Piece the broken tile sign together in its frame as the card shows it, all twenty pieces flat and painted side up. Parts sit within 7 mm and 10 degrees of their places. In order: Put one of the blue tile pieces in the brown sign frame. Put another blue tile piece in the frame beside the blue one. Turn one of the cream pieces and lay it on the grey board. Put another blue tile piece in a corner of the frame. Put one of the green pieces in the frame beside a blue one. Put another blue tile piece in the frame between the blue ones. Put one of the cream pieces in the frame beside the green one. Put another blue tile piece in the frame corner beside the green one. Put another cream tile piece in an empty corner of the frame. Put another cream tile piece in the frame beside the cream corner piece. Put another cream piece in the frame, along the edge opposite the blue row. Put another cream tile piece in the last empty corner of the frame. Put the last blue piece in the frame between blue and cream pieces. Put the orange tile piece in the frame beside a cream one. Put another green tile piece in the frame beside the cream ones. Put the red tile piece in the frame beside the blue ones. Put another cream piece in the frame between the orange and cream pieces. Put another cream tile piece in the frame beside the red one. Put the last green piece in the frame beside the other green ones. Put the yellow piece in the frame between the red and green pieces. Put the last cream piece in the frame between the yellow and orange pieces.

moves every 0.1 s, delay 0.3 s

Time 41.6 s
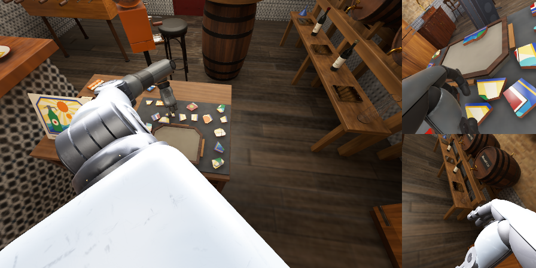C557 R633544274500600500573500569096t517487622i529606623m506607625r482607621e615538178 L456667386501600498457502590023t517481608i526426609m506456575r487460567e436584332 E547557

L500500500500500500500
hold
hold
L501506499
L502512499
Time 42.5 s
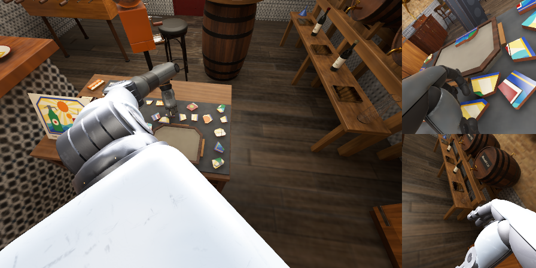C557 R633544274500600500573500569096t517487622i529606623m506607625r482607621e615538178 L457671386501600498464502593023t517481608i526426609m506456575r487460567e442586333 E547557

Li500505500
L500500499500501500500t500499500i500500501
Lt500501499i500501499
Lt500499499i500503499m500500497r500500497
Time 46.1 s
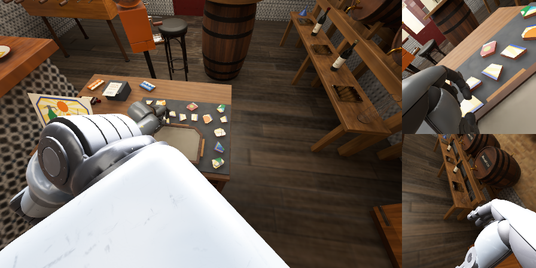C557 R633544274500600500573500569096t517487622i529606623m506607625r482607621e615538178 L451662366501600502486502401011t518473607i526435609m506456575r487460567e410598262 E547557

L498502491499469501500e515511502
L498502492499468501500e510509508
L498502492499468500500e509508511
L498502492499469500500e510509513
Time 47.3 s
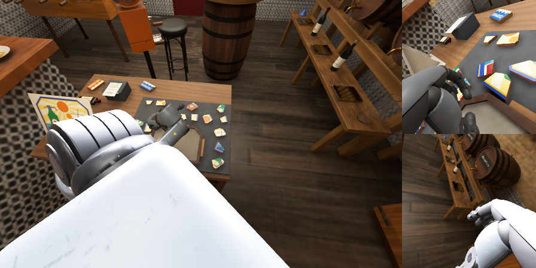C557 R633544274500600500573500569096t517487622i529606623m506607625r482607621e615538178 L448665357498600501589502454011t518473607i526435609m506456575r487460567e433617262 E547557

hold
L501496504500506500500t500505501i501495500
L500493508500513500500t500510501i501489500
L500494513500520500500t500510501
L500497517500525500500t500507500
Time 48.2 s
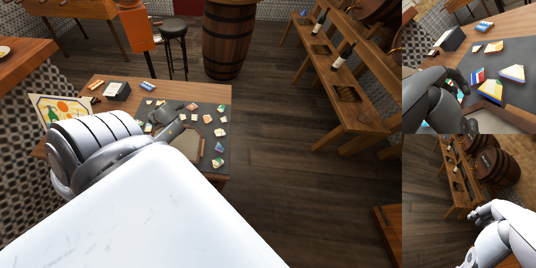C557 R633544274500600500573500569096t517487622i529606623m506607625r482607621e615538178 L448663362499600501575502433026t517483608i527424609m506456575r487460567e426613265 E547557

L499508517500526500500e480482511
L499507515501522500500e483484512
L500505511501516500500e488488509
L500504507500511499500
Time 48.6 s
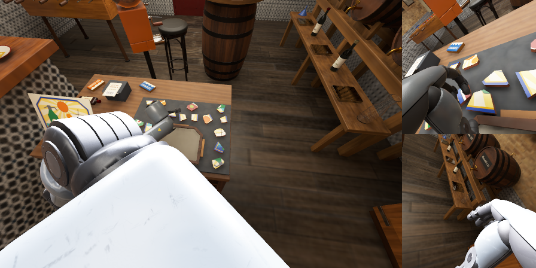C557 R633544274500600500573500569096t517487622i529606623m506607625r482607621e615538178 L448665370499600501542501409027t517484608i527424609m506456575r487460567e416605269 E547557

hold
hold
hold
L498507501
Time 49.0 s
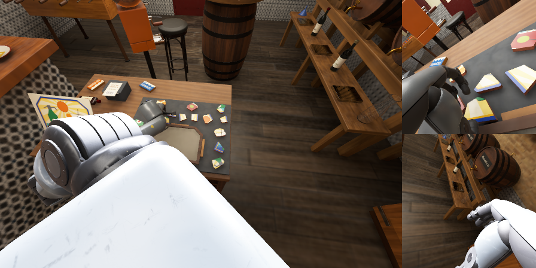C557 R633544274500600500573500569096t517487622i529606623m506607625r482607621e615538178 L448667375499600501518502402027t517484608i527424609m506456575r487460567e410600273 E547557

L496513502
L497513501
L499509500t500497500i500503500
L499509500t500495500i500505500
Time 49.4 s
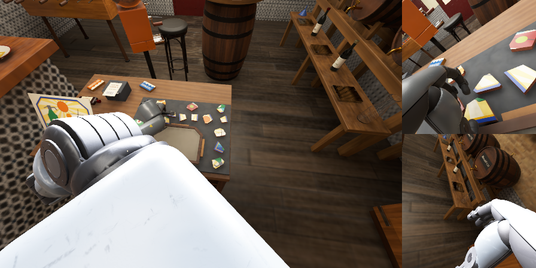C557 R633544274500600500573500569096t517487622i529606623m506607625r482607621e615538179 L447668376500600502517502401027t517484608i527424609m506456575r487460567e410600273 E547557

L499508500500500501500
Lt500496501i499505500
L498508502t500496501
Li500503500
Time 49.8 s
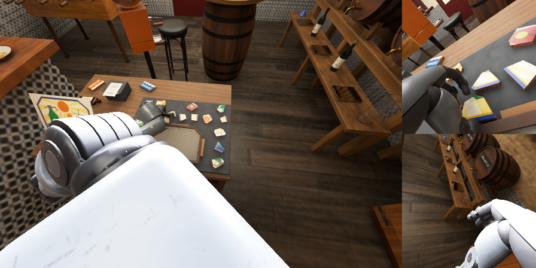C557 R633544274500600501573500569096t517487622i529606623m506607625r482607621e615538180 L447671377500600502516502401025t517482607i526426609m506456575r487460567e411601275 E547557

hold
Lt500496501
hold
Lt500501501
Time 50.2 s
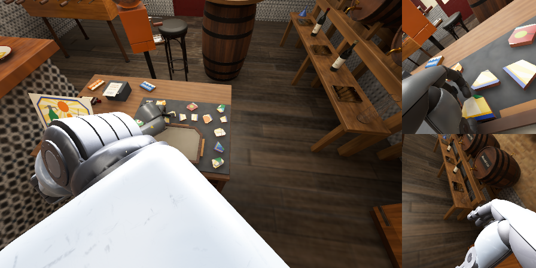C557 R633544274500600501573500569096t517487622i529606623m506607625r482607621e615538179 L447671377500600501516501401020t517481606i526431609m506456575r487460567e411601275 E547557

Lt501499501i500503499m500500499r500500499
Lt501497501i500505498m500500497r500500497
L499505500t501496501i500506498
L499499500t500499502i500498501m500500501r500500501
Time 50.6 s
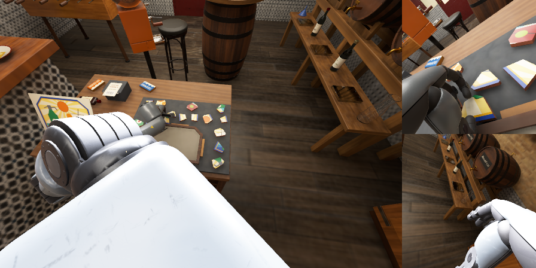C557 R633544274500600500573500569096t517487622i529606623m506607625r482607621e615538179 L447671377500600501516501401017t517478606i526432609m506456575r487460567e411601274 E547557

L499492500
L500484498501502500500
L500481494500504500500i500498500
L500484490500506500500
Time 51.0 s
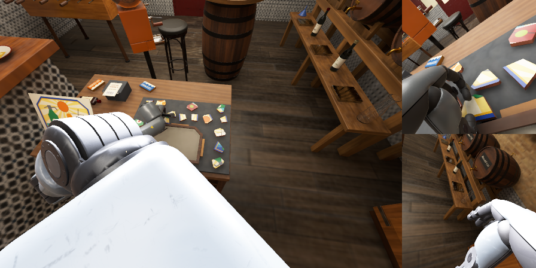C557 R633544274500600500573500569096t517487622i529606623m506607625r482607621e615538179 L446671376499600501516501401012t517475607i526436607m506456572r487460565e411601274 E547557

L499489488500508500500
L499495488500510500500
L499499489500512500500
L499501488500513500500
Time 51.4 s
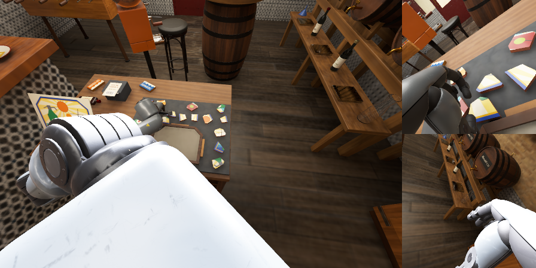C557 R633544274500600500573500569096t517487622i529606623m506607625r482607621e615538179 L446664374500600502511502401015t517476608i526432609m506456574r487460567e407596272 E547557

L499501487500514500500
L499500487500515500500
L499500488499516499500
L499501488499517499500e485468509
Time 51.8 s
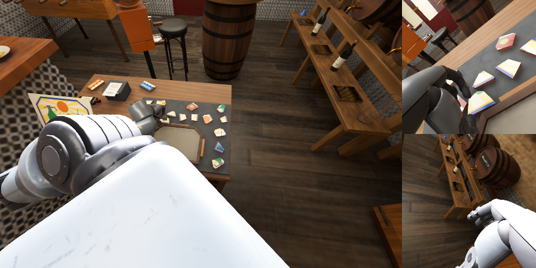C557 R633544274500600500573500569096t517487622i529606623m506607625r482607621e615538178 L446663369500600502494502400015t517476608i526432609m506456575r487460567e403589268 E547557

L499501488500517500500e487467512
L499501487500518500500e489465515
L498501487500520500500e491463519
L498501489500519500500e494471516
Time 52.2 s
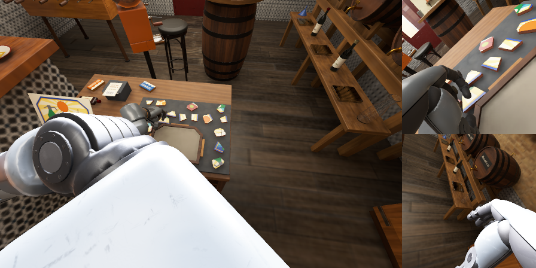C557 R633544274500600500573500569096t517487622i529606623m506607625r482607621e615538179 L445663364500600502471502404015t517476608i526432609m506456575r487460567e397578270 E547557

L498500492499517500500e497486505
L499500492499517500500e499498496
L499500490500519500500e500501495
L499500489500521500500e500500499
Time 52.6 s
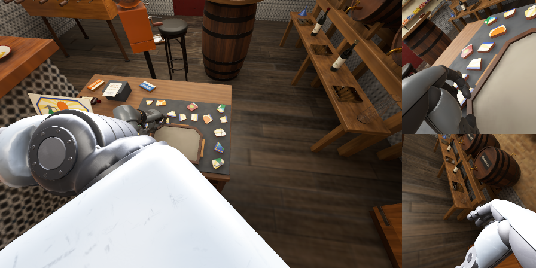C557 R633544274500600500573500569096t517487622i529606623m506607625r482607621e615538178 L444663359500600502445502416015t517476608i526432609m506456575r487460567e393564276 E547557

L499501488500524501500e500500503
L498502489499526501500e502511499
L499502490499526500500e505523493
L499503491500523499500e507528492
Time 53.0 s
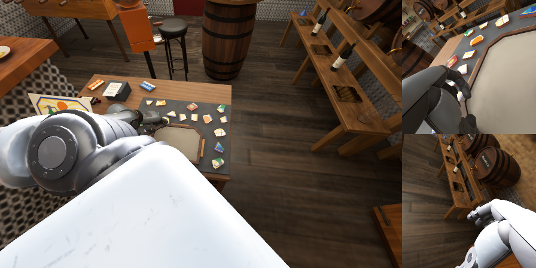C557 R633544274500600500573500569096t517487622i529606623m506607625r482607621e615538178 L444663355501600502425502434015t517476608i526432609m506456575r487460567e393564275 E547557

L499503493500518500500e506522495
L499502496499512500500e505515499
L499501498499506500500
hold
